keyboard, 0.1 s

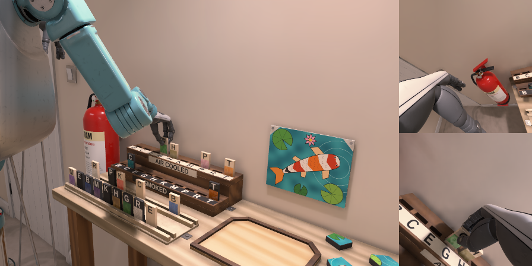R -125 350 1193, 14 98 13, 63 -19 75, 4, tips 15 38 124, 22 56 125, 4 57 125. L -501 47 1156, 0 100 0, -9 0 -100, 96, tips 15 12 123, 21 -106 124, 4 -106 125. Base. Camera 489, 1 26 97, 100 -3 0

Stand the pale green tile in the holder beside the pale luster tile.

R> f3 x4
